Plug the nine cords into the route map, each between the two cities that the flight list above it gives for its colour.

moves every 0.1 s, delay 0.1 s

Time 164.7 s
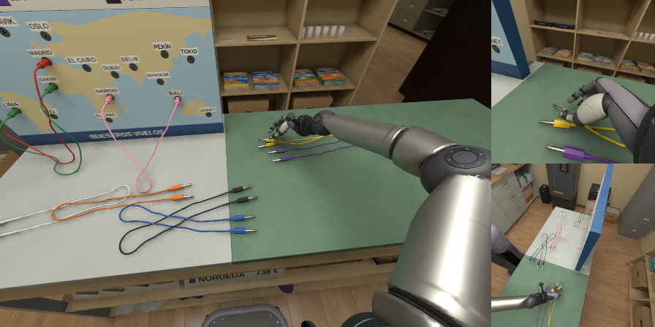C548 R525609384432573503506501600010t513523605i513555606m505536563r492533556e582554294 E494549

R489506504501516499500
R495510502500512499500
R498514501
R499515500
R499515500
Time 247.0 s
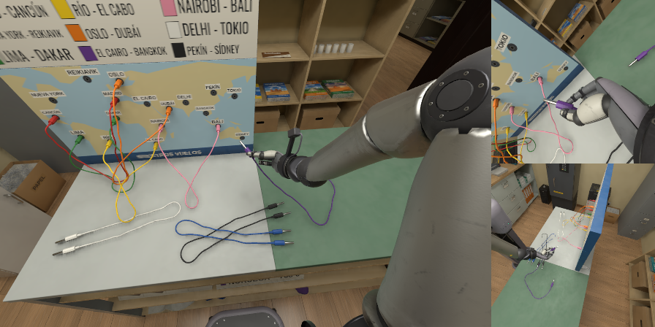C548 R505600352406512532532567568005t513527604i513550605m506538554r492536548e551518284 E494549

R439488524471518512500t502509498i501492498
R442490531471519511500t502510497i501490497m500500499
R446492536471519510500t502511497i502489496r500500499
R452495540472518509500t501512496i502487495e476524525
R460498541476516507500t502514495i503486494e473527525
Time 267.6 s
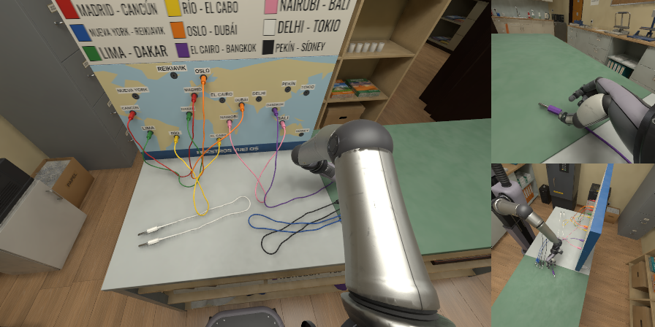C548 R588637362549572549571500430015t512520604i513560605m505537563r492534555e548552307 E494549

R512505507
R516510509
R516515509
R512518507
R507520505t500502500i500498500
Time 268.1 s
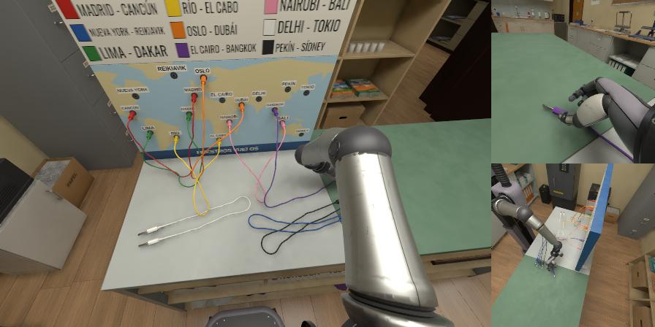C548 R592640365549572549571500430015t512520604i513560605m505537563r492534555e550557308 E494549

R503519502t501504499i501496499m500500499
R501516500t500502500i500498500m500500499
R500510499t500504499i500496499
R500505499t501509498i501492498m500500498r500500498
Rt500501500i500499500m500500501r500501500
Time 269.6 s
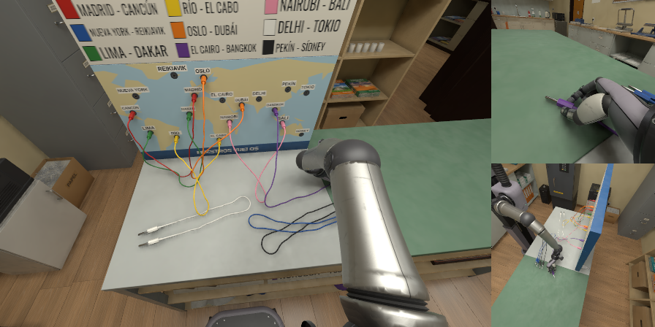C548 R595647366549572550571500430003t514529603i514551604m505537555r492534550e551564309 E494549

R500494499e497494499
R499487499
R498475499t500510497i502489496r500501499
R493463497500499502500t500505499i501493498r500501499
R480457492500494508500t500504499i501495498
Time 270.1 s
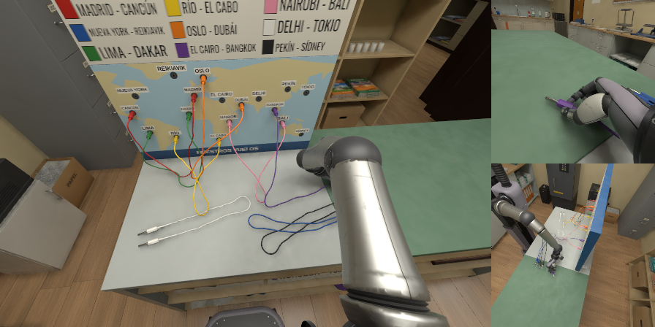C548 R594644366549572550571500430003t513529604i513551605m505538553r492535548e551562309 E494549

R465455486500489514500t500506498
R451457481499485520500t500508498i501493498
R444459478499483522500t501509497i501491497
R441462477499483523500t501511497i501490497e514443462
R439464477499484523500t501512496i502488496
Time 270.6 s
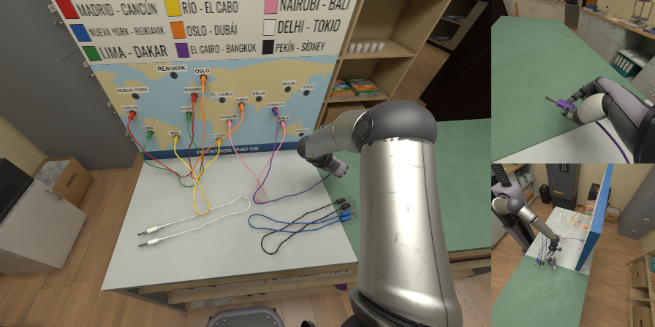C548 R583630362532578554578511438004t513528604i513552605m505538553r492536547e553538301 E494549

R439465478499485523500t501513495i502487495
R438465478499485522500
R438466479499486522500t502513495i503486495
R437466479499487521500
R437466479499488521500
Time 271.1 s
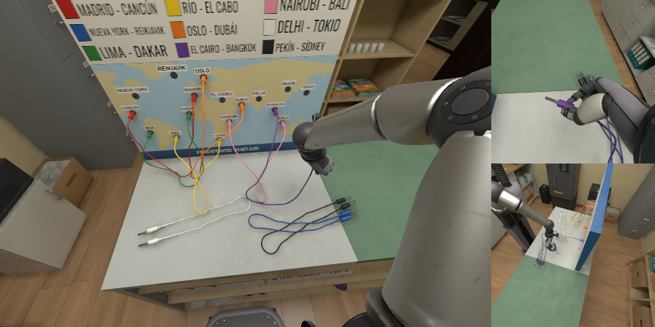C548 R557615353492582556582537457003t513529603i513551605m505538553r492536547e560522286 E494549

R437466479500488520500
R437467479500489519500
R437467479501489519500e510492483
R437467479502490518500
R437466479503491517500
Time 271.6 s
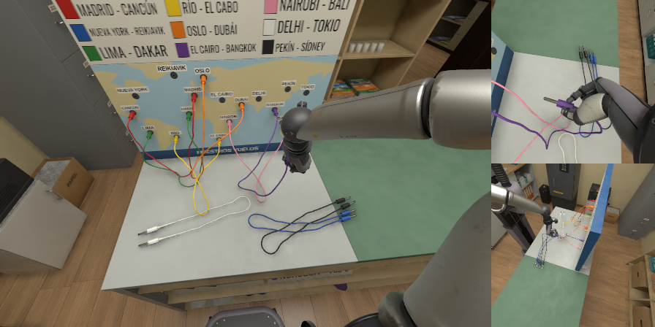C548 R531602345462576552575558469003t513529603i515551605m505538553r492536547e567518277 E494549

R437466480504492515500
R437465481505492513500
R437465485508493511500
R438465491512493508500t503513496i500486495
R444469509516495502500e468491502
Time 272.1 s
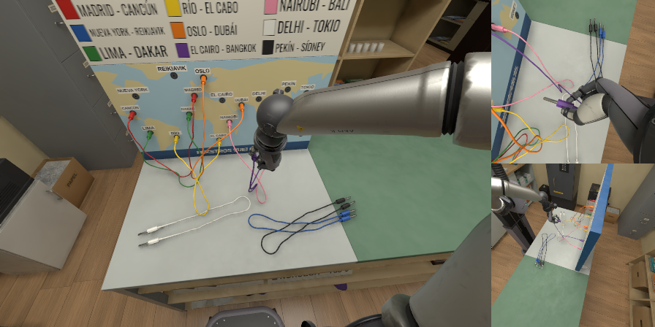C548 R509590339444565551566573480003t513529603i515551605m505538553r492536547e565515273 E494549

R452475529520496497500
R465486549519498494500t502509497i501491497
R475496563516499494500t502507498i501493498
R484504570511500495500t501509497i501491497
R489508571508500496500t501511497i501490497
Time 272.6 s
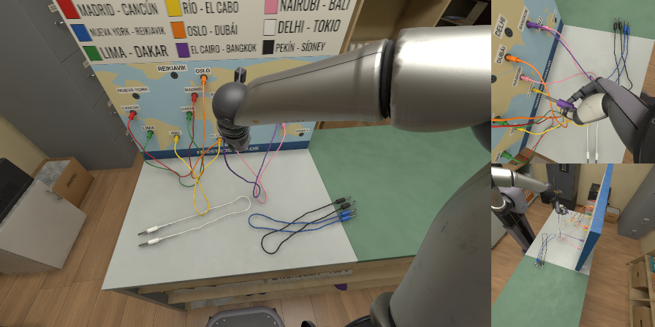C548 R489579350441552561567574502003t514529604i513551605m505538553r492536547e551513277 E494549

R493509566t501512496i502488496
R495509559504500498500t501514495i502486495
R497508547
R498506535
R499504522
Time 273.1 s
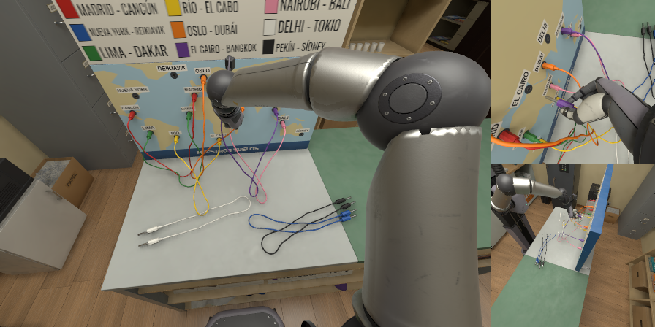C548 R485582375443550565570571507003t514529604i513551605m505538553r492536547e541524291 E494549

Rt501511496i502488496
Rt501506498i501492498r500501499
Rt501505499i501494499
Ri501494498m500500501r500500501
hold
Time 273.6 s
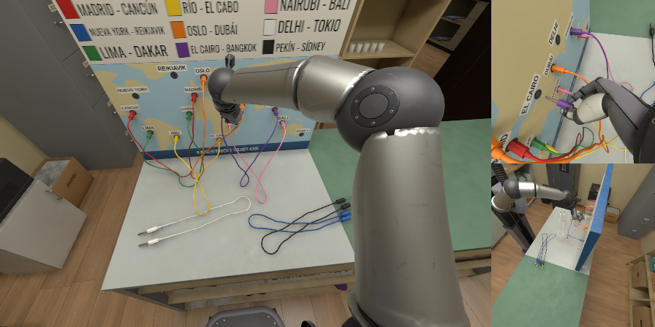C548 R485584380443550565570571507003t514529604i513552605m505538553r492537547e539527294 E494549

Rt500506498
hold
hold
hold
hold
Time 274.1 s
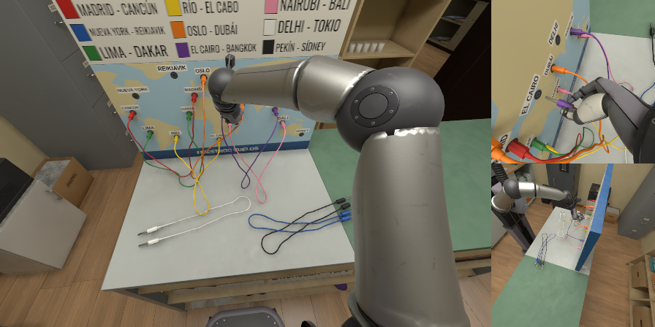C548 R485584380443549565570571508004t514528604i513552605m505537553r492536548e539527294 E494549

hold
R500498502500498500500
R500498505500497500500
R500498507500496500500
R499499508
R499499508
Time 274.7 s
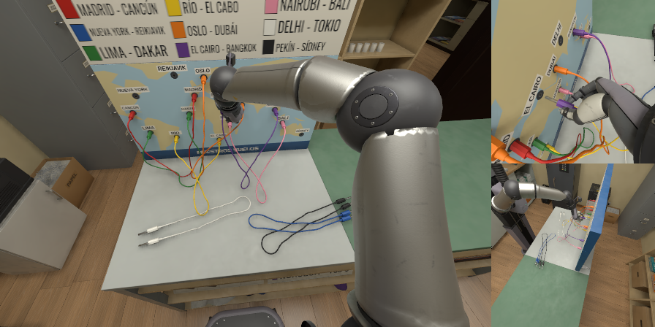C548 R485583382441549564570571509004t514528604i513552605m505537553r492536548e540528295 E494549

R498499507
R498499506
R498499505
R499499504
R499499503
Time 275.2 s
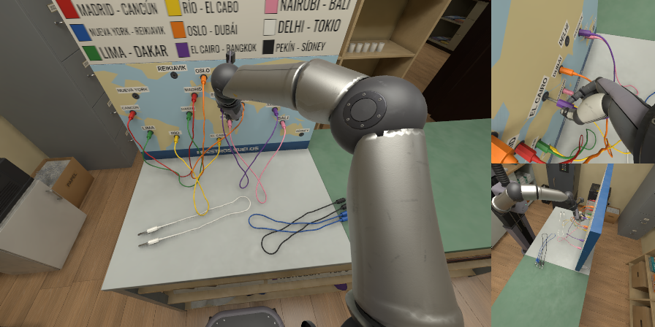C548 R485583385440550563570571510004t514528604i513552605m505537553r492536548e539531297 E494549

hold
hold
hold
hold
R500499502t501510497i502490497
R500499503t501513496i502487496
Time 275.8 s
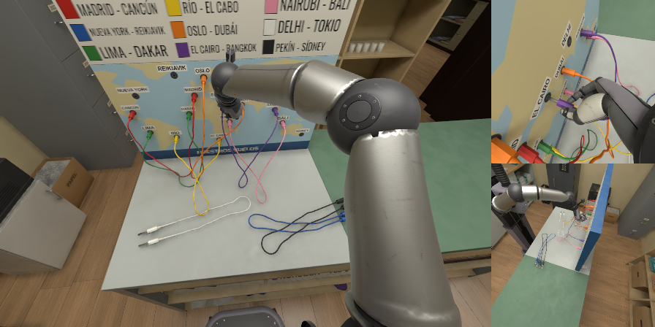C548 R485583386440550563570571510004t514528604i513552605m505537553r492536548e539532298 E494549

R500499503i502486495r500500499
R499499502m500500499
R499499504
R498499508t502513495
R497499511
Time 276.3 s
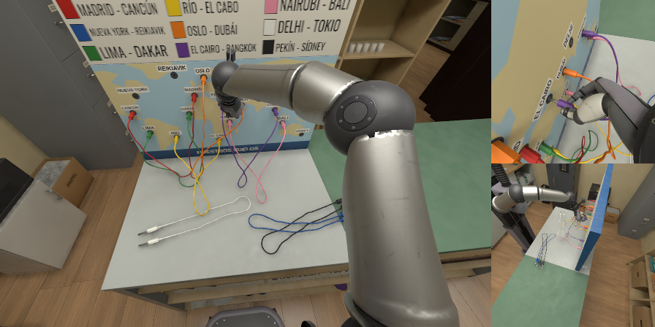C548 R485583387440550563570571510003t513529604i513551605m505537553r492536547e538533299 E494549

R497500514t503516494i503484494
R497500515t503519492i503481492
R497500514500500500500t503522490i504478490
R496499516t505524489i505475488
R495499518t506526487i506472486
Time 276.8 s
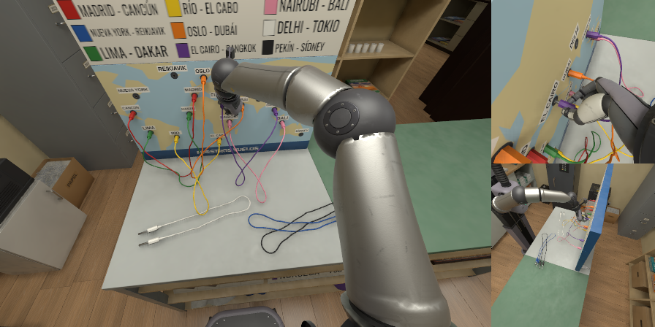C548 R484583392440550563570571510002t512530603i513551605m505537553r492536547e536536302 E494549

R495500517t507527486i506471484
Rt507527486
Rt505527487i506471485
hold
hold
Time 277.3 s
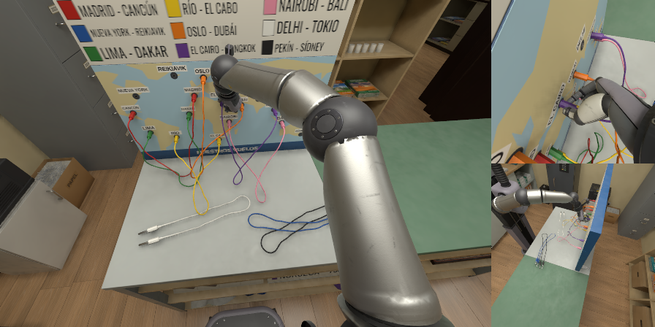C548 R484583395440550563570571509001t511531603i513552605m505537553r492536547e533540303 E494549

R498500503
R499500499
R500499497
R500499495t504521491i504477490
Rt501508498i501492498
Rt499500500i500501500
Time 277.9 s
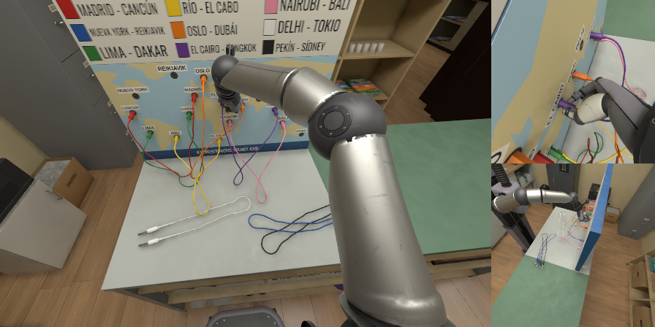C548 R485583393440550563570571510001t511531603i513551605m505537553r492536547e535537301 E494549

Rt499498500i499502500
Rt499497499i500503499
Rt499496499i500503499
R500499498i500503500
Rt500496500i500502500m500500502r500499501
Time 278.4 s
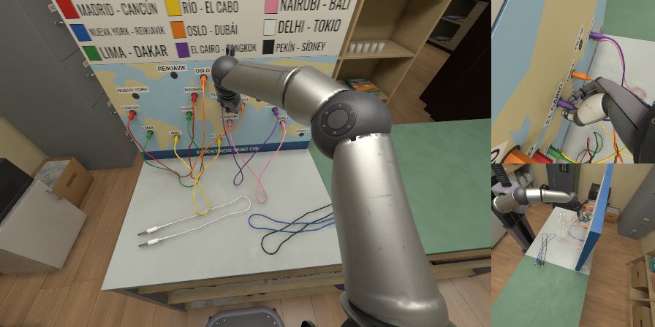C548 R485582392440550563570571510007t511527603i513555605m505537553r492536547e536537301 E494549

Rt501497501i500500501m500499505r500499504
Rt502497501m500500505
Rm500500505r500499505
Rm500500505r500499504
Rr500499504
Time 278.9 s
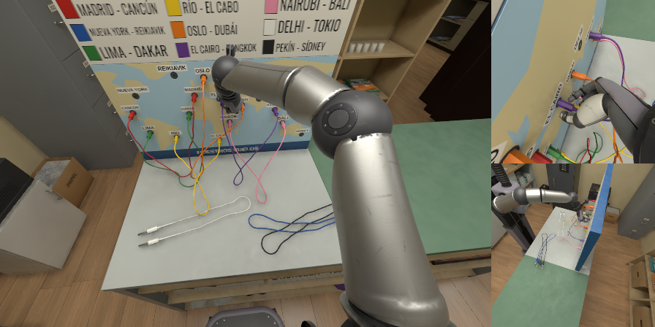C548 R485582392440550563570571510012t512523604i513557606m505537558r492535551e536537301 E494549

hold
Rm500500502
R500499498t500498501i499502500m500500501
R503496495
R507493490e508487493
R513489480e516477486
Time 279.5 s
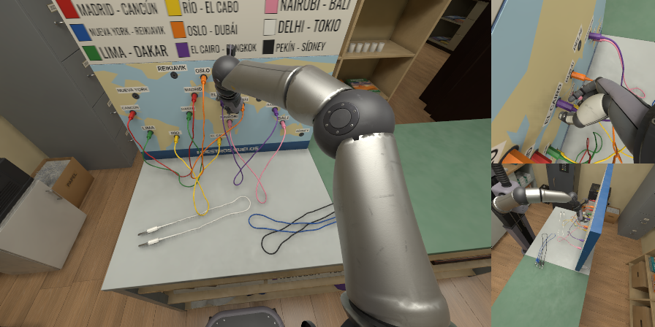C548 R485582391440550563570571510014t512521605i512558606m505536562r492534555e537536300 E494549

R519487469499501499500
R525491456497507495500
R531499446494515490500
R536510442492522485500
R538519442491526482500
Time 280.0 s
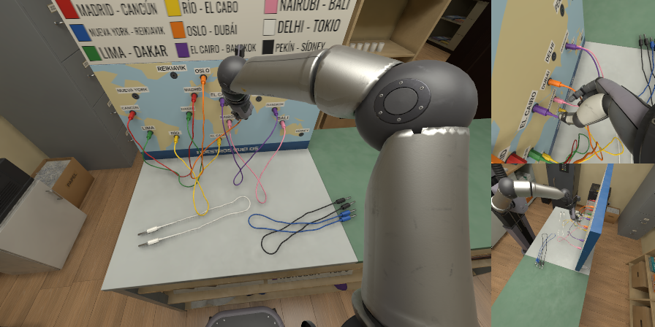C548 R494580378449555566574567501015t512520605i512559606m505537562r492534555e543525293 E494549

R541526445491527481500
R544529449491528480500e481486484
R548531454491527481500e482491489
R550532458492526482500
R551531463492524484500
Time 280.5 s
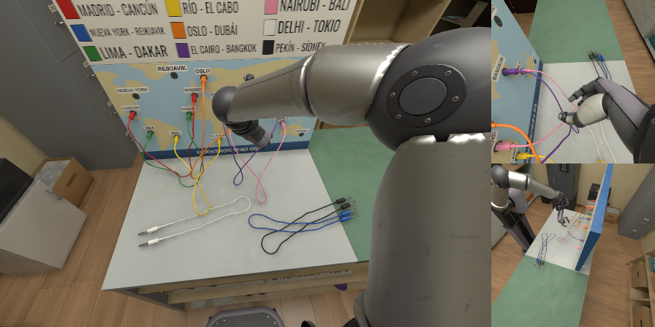C548 R513591358489571570582546466015t512520605i512559606m505537562r492534555e539517284 E494549

R549529468493521486500
R544524474494517489500
R536519480496513492500
R524511487498509495500
R513506492499505497500
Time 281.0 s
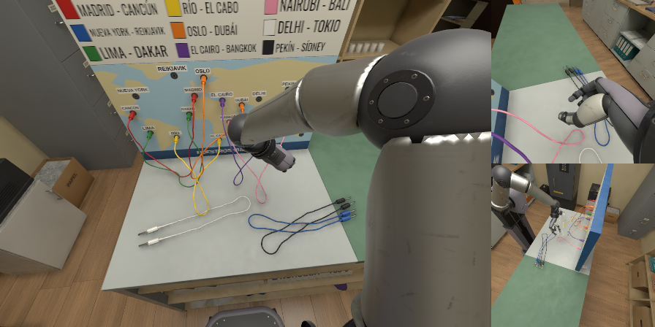C548 R531601347517575563577530443015t512520605i512559606m505537562r492534555e537517284 E494549

R505502496
hold
hold
hold
B500504500
B500516500
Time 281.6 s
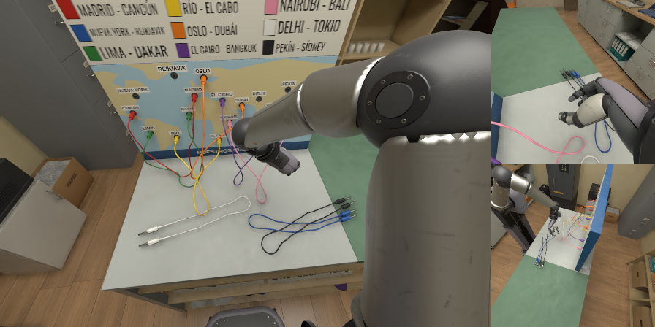C548 R534602345521575562576528441015t512520605i512559606m505537562r492534555e537518284 E494549

B501533500
B501546499
B501552499
B501549500
B501539500
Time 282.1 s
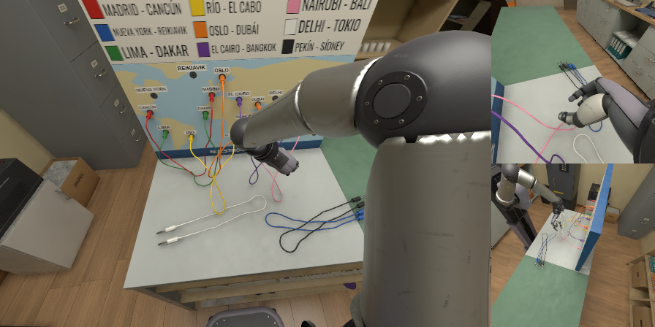C548 R533602345521575562576528441015t512520605i512559606m505537562r492534555e537518284 E494549

R504500500 B501523500
hold
hold
hold
hold
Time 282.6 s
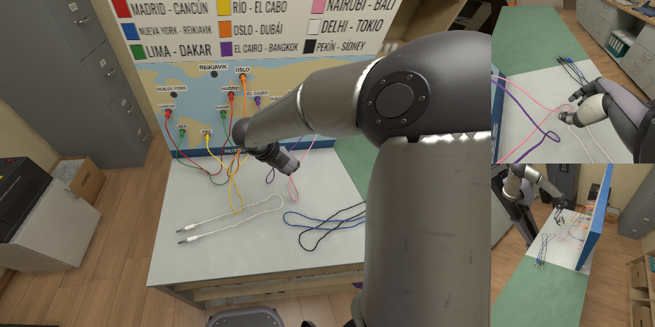C548 R534602345521575562576528441015t512520605i512559606m505537562r492534555e537518284 E494549

hold
hold
hold
hold
R510501496499503498500
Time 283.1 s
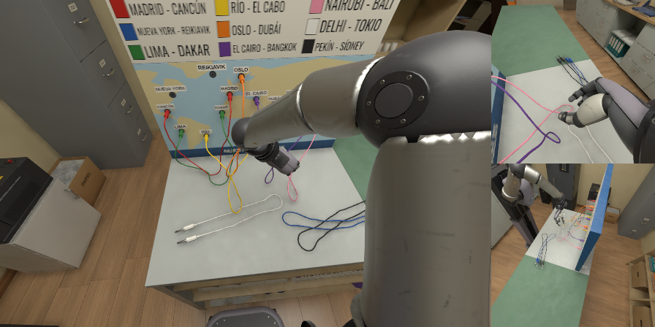C548 R533602345521575562576528441015t512520605i512559606m505537562r492534555e537518285 E494549

R521504493498507497500
R536507489497510495500
R548510486496513494500
R558513483496514493500
R563516482496514493500
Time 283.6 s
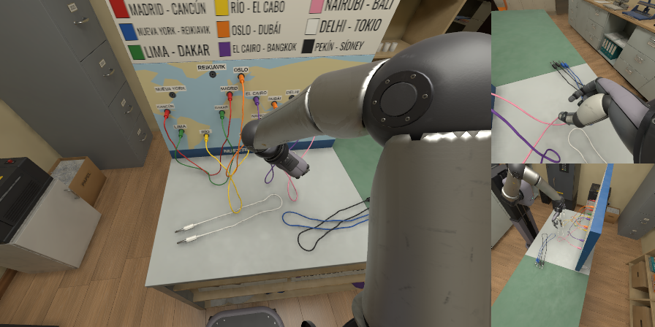C548 R543604343529576558571523434015t512520605i512559606m505537562r492534555e540518285 E494549

R565518482496514493500
R565519481496514494500
R565521482496514494500e518511510
R565523482496514494500
R565525483496513493500
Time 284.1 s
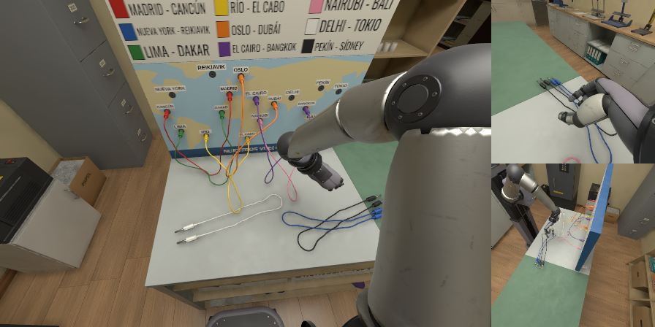C548 R569612336546576547559514420015t512520605i512559606m505537562r492534555e548521288 E494549

R563528483496513493500
R562532484496513493500
R558536486496513493500
R550538489496512494500
R541538492497510495500
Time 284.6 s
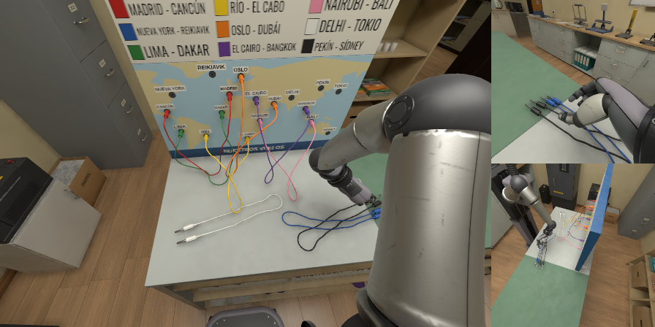C548 R594623329559574533544504410015t512520605i512559606m505537562r492534555e555530295 E494549

R528533495
R518527497
R509518499500501499500
hold
hold
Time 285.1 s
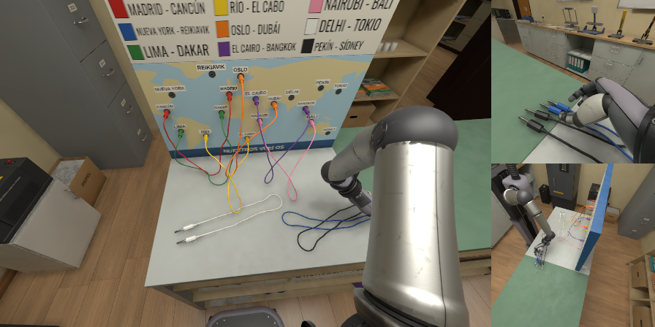C548 R606636327565572525536500407015t512520605i512559606m505537562r492534555e560543301 E494549

hold
R499499499
hold
Rt501506500i501494500
R499501497500501500500t501507500i501493500
R498503495t501507500i501493500
R497507493500502500500t500506500i500493500
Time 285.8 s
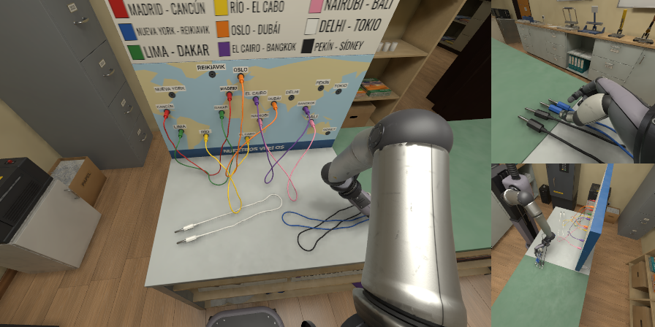C548 R606637327565572525536500407009t513524605i513554606m505537562r492534555e560544302 E494549

R497511493500502501500t500504499i500495499
R497514495t500510497i501490497m500500498r500500499
R498516497t500502500i500499500m499500500r500500501
R499515498m500500501
R499514499m500500501r500500501
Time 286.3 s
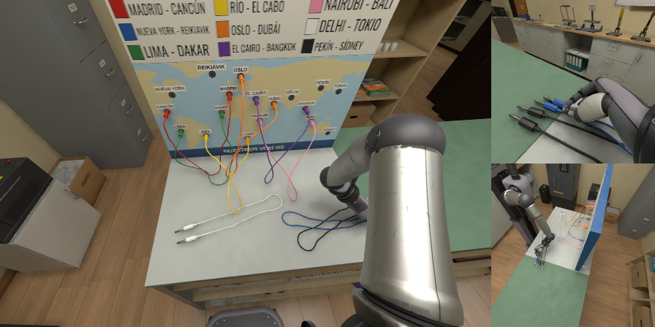C548 R606642325565572524534500406000t513533604i514545605m505537561r492534555e560547303 E494549

R499512499i500501500
R499511499t500496500i500503500
R500507499t500490500i499510500
R500504498
hold
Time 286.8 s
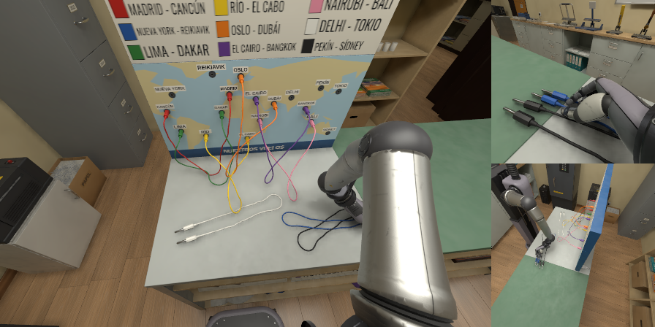C548 R606647325565572523534500406003t513528605i513550606m505537562r492534556e560551305 E494549

Rt499495500
R500500498i500504500
R501500498
Rt498497500i499504500
R502500498i499503500
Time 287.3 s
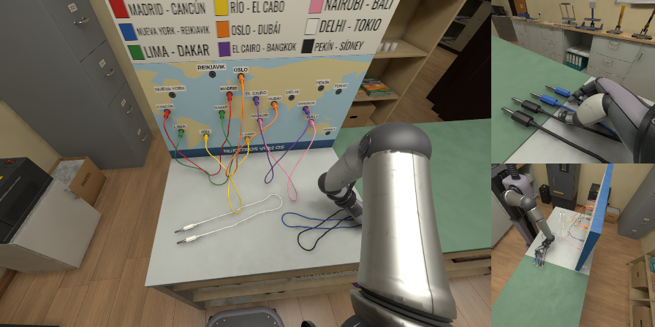C548 R606647325565572524534500406013t514521605i513557605m505537562r492534556e561551305 E494549

R502500499
Rt499502500i500498500
R503500501t500507499i501495499r500500499
R505500503t500513497i501489497m500500497r500500497
R507500504t501517496i502486496
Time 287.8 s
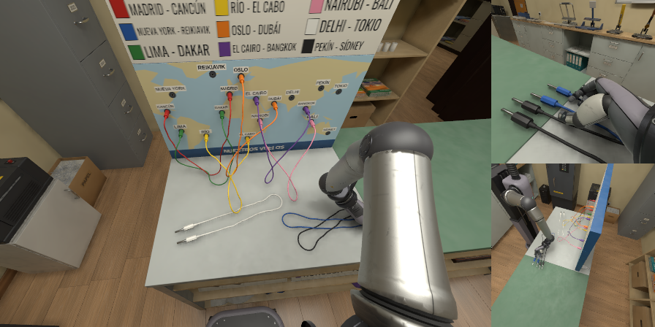C548 R607647324565572524534500406014t513520605i513557605m505537562r492534556e561551305 E494549

R509499504m500500497
R511499505i501493498m500500497r500500498
R512499505t500499500i500501501r500500498
R513499505t499496501i499504502m500500497r500500498
R513499504i499503501r500500498
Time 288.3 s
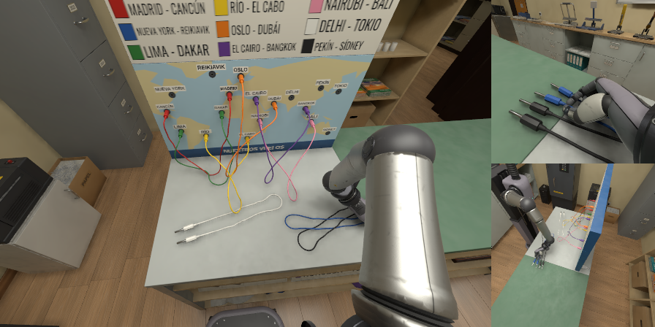C548 R610647326565572523534500406000t514533602i514547603m505537558r492534552e563553304 E494549

Ri499503501r500501499
R505499501t499492502i499506501m500500506r500500505
Rt499491502
Rt499499502i500499501
Rt499503501i500497501
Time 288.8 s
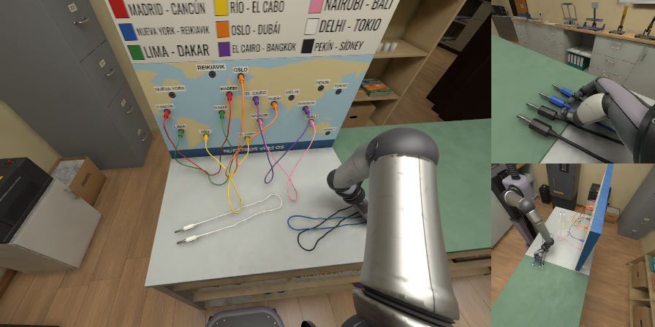C548 R614647328565572523534500406006t513527604i513553605m506536560r492534554e564554304 E494549

Rt499505500i500496500
Rt499507499i500494500
Rt499507499i501494500
Ri501494500
Rt499501499i500496499
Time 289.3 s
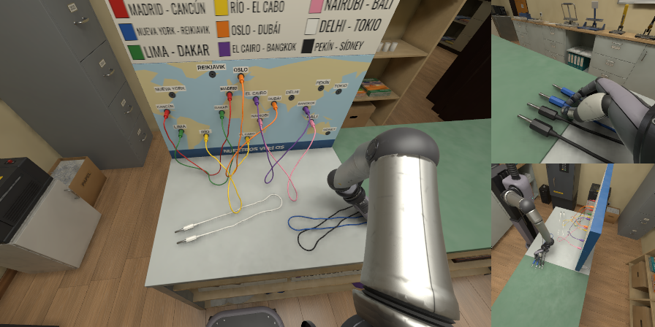C548 R614647328565572524534500406000t513531605i513548606m505537562r492534556e564554304 E494549

Rt500508497i502490496m500500499r500500499
Rt501514495i503484494m500500497r500500497
Rt501518494i503482493
Rm500500497
Rm500500497r500500498
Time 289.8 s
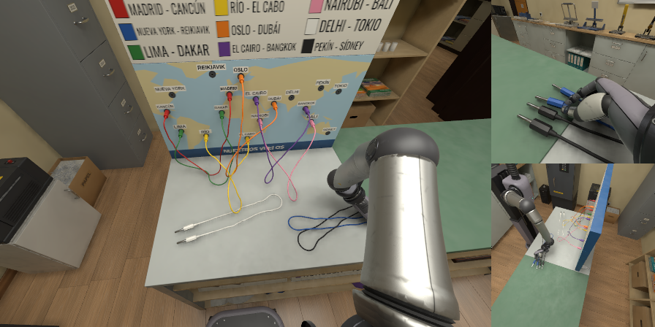C548 R614647328565572524534500406000t514532605i516546606m505537560r492534553e564554304 E494549

Rr500500498
Ri501482492m500500497r500500498
hold
Rm500500498r500500498
Rm500500498r500500498
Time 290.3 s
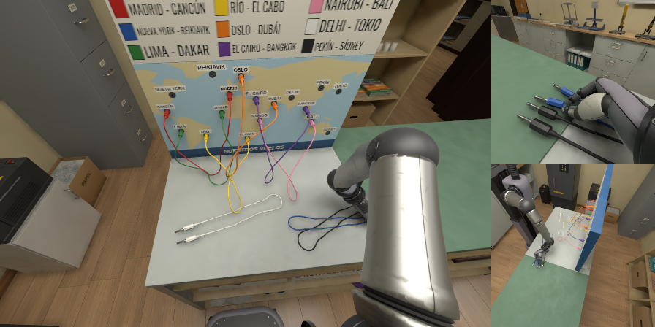C548 R614647328565572524534500406000t514532605i515546606m505537556r492534551e564554304 E494549

hold
Rr500501498
Rt500511496i501489495m500500501r500500501
Rt499499498i499501498m500500505r500500504
Rt499491499i498510499m500501507r500499507
Rt499489500i498511500
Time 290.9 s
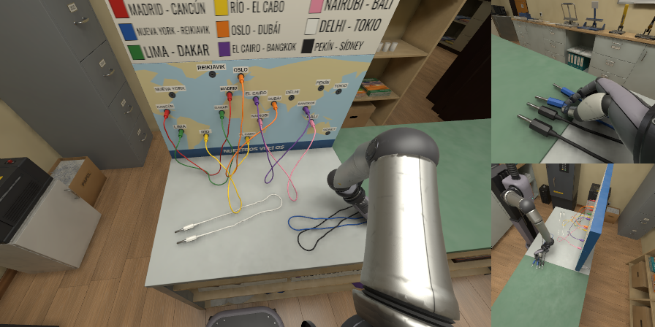C548 R614647328565572524534500406000t514531604i515547605m506537557r492534551e564554304 E494549

Rt499489501i498510500m500500504
Rt498491500
Rt498494500
R499499500
R499494500t499500500e496496500
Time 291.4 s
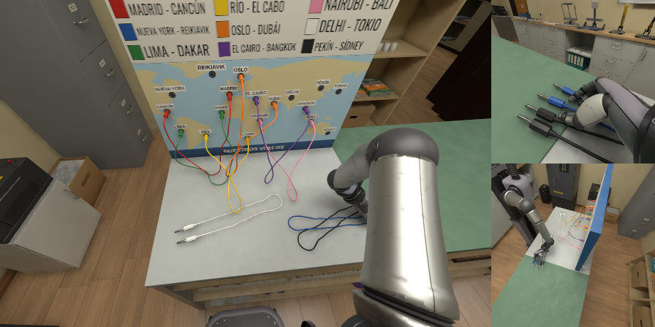C548 R614647328565572524534500406014t513520604i513557605m506537562r492533555e564554304 E494549

R498488500t500508499i501495499m500500499r500500499
R493480499t501515497i502489497m500500497r500500498
R486475498t500499501i500502501m500500501r500501500
R481475498r500500501
R478479498m500500502
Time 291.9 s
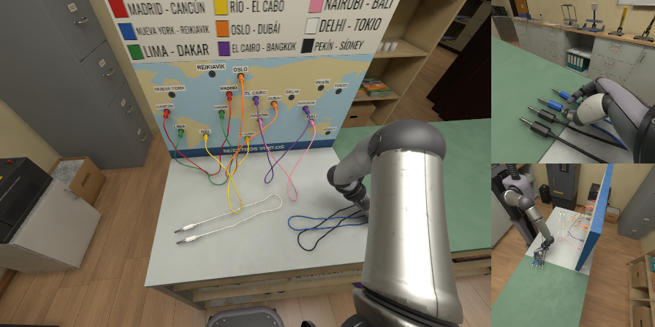C548 R612641327565572524534500406007t513526604i514554605m506537561r492534554e563549303 E494549

R483486499
hold
hold
hold
hold
R510501500t500502500i500498500
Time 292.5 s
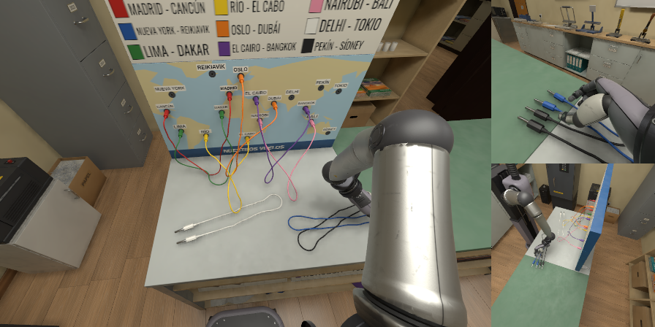C548 R607637327565572523534500406015t512520605i513559606m506537562r492533555e560544302 E494549

R521505501500501499500
R529510502
R530513502
R523516501
R515519500
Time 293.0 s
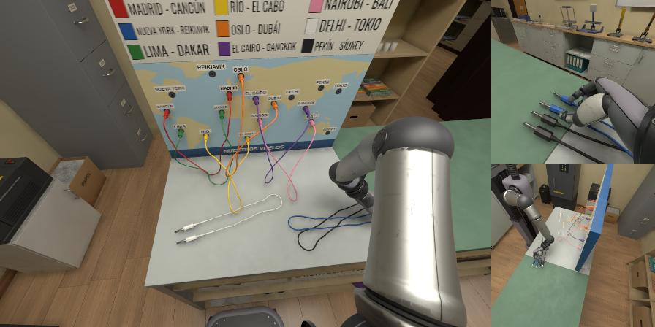C548 R614640328566572523533500406012t513522605i513557606m506537562r492533555e564548302 E494549

R507519500
R503516500
R501510500
R500505500
hold
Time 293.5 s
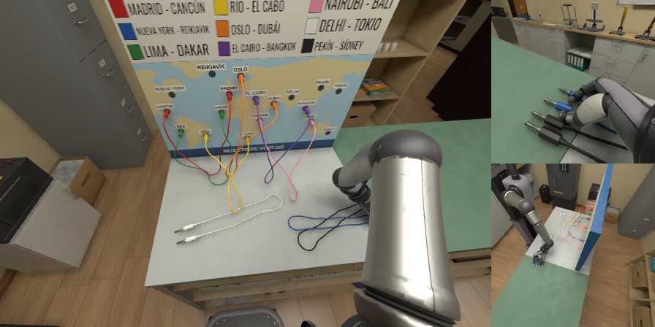C548 R618646328566572523533500406012t513522605i513557606m506537562r492533555e566555304 E494549

R499501500
Ri499500499
Rt499505500i500494500
hold
Rt499506500
